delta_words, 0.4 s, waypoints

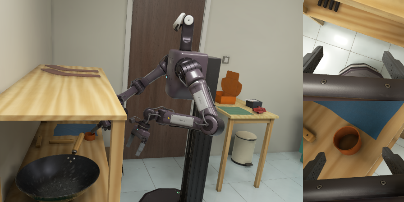R -277 588 1439, -65 69 31, 53 13 84, 105. L -47 581 1195, -34 91 -23, -49 4 87, 110. Base. Camera 1409, 2 25 97, 100 -9 0

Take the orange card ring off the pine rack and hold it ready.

R left 10 down 1 near 9 tipaway 7 ccw 6 tipright 2 L right 1 down 1 near 2 ccw 1 tipright 1
